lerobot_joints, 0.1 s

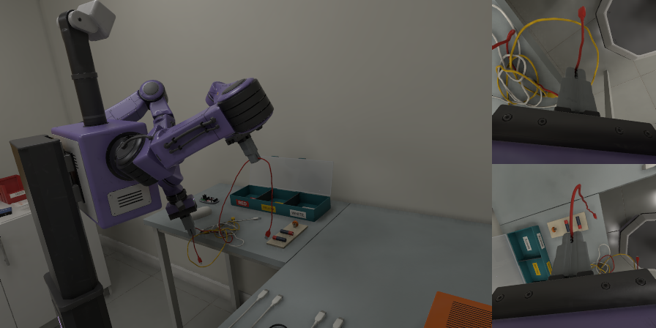R joints 132 59 68 130 54 122 109, 413 -242 314, 24 -29 -93, -97 -12 -21, 2. L joints 120 -6 48 129 59 45 3, 277 -20 56, 17 -12 -98, -81 54 -21, 2. Torso joints 762. Base. Camera -226 -1012 573, 59 76 -26, 76 -64 -12
{"right_j1.pos": 131.6, "right_j2.pos": 58.5, "right_j3.pos": 68.4, "right_j4.pos": 130.2, "right_j5.pos": 53.5, "right_j6.pos": 121.8, "right_j7.pos": 109.2, "right_grip.pos": 2, "left_j1.pos": 119.9, "left_j2.pos": -5.9, "left_j3.pos": 48.4, "left_j4.pos": 128.8, "left_j5.pos": 58.8, "left_j6.pos": 45.4, "left_j7.pos": 2.8, "left_grip.pos": 3, "t1.pos": 762.2, "forward.pos": 0.0, "left.pos": 0.0, "turn_left.pos": 0.0}

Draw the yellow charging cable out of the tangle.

{"right_j1.pos": 131.6, "right_j2.pos": 58.5, "right_j3.pos": 68.4, "right_j4.pos": 130.2, "right_j5.pos": 53.5, "right_j6.pos": 121.8, "right_j7.pos": 109.2, "right_grip.pos": 0, "left_j1.pos": 124.7, "left_j2.pos": -8.8, "left_j3.pos": 46.2, "left_j4.pos": 130.1, "left_j5.pos": 60.3, "left_j6.pos": 39.0, "left_j7.pos": -14.5, "left_grip.pos": 0, "t1.pos": 762.2, "forward.pos": 0.1, "left.pos": 0.0, "turn_left.pos": 0.0}
